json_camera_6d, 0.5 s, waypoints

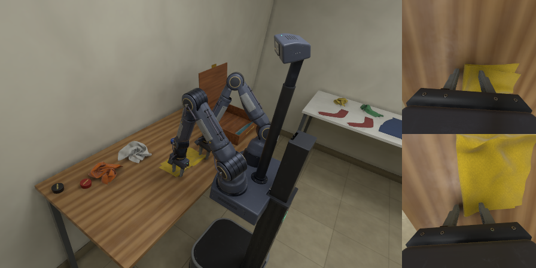R 17 140 1585, -15 81 57, -74 -47 48, 46. L -137 226 1428, -15 81 57, -80 -44 42, 46. Base. Camera 1006, 11 -83 -55
{"right": {"position": [0.017, 0.140, 1.585], "rotation": [-0.654, 0.355, -0.668, -0.742, -0.471, 0.476], "gripper": 0.046}, "left": {"position": [-0.137, 0.226, 1.428], "rotation": [-0.587, 0.395, -0.706, -0.796, -0.440, 0.415], "gripper": 0.046}, "base": [0.000, 0.000, 0.000]}

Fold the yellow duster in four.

{"right": {"position": [0.017, 0.144, 1.588], "rotation": [-0.654, 0.355, -0.669, -0.743, -0.471, 0.476], "gripper": 0.046}, "left": {"position": [-0.138, 0.230, 1.430], "rotation": [-0.587, 0.395, -0.706, -0.796, -0.440, 0.415], "gripper": 0.046}, "base": [0.000, 0.000, 0.000]}
